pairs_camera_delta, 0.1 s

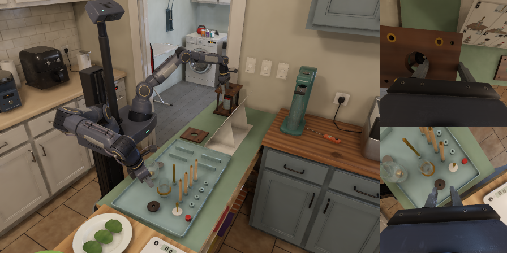R -170 230 1087, 32 69 65, 51 45 -73, 31. L 265 -267 1934, 15 89 43, -47 45 -76, 71. Base. Camera 1817, 2 -86 -51

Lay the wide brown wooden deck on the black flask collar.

R: position x=+0 y=+0 z=+0 rotation rx=+0.1 ry=+0.0 rz=+0.0 | L: position x=+0 y=+7 z=+5 rotation rx=+0.2 ry=+0.1 rz=-0.2 grip=-10 | base forward=+0 left=+0 turn_left=+0.0
